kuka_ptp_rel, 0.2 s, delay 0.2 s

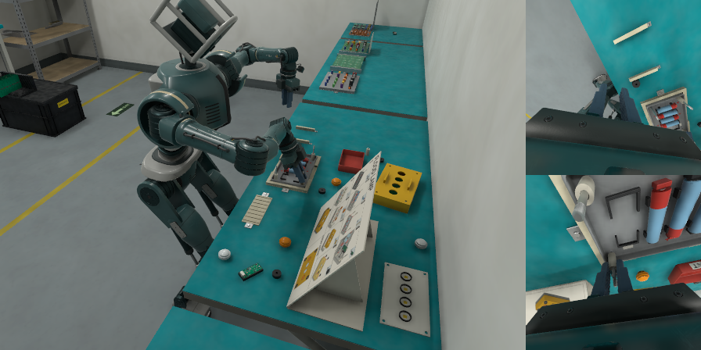R joints 87 16 -101 110 -124 83 99, 442 -2 45, 44 0 -90, 1 100 0, 13. L joints 120 100 -106 135 -84 102 -91, 272 378 150, 1 -1 -100, 79 -62 1, 24. Torso joints 334. Base. Camera 644 -1100 826, -25 78 -57, 95 32 2

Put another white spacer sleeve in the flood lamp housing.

R: PTP_REL {A1 -0.10, A2 -0.09, A3 -0.05, A4 -0.16, A5 -0.07, A6 -0.08, A7 -0.02}
R: GRIP(0.1)
L: PTP_REL {A1 -0.02, A2 -0.06, A3 -0.02, A4 -0.06, A5 0.00, A6 -0.03, A7 -0.01}
